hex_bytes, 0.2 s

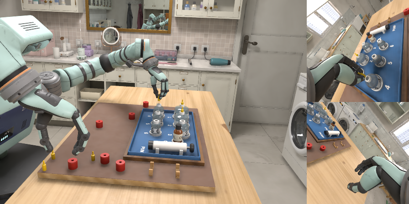R -155 237 412, 0 100 0, 100 0 8, 35, tips 13 16 104, 18 63 105, 3 63 105. L 34 309 957, 4 100 -4, -78 5 63, 1, tips 12 -32 104, 18 -49 105, 4 -43 104. Base. Camera 425, 1 33 94, 100 -4 0

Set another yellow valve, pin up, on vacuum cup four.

8037FD7FD80080080090E8008008008008008008008008007FB800802800800800FFF800800800800800800800800800800800800
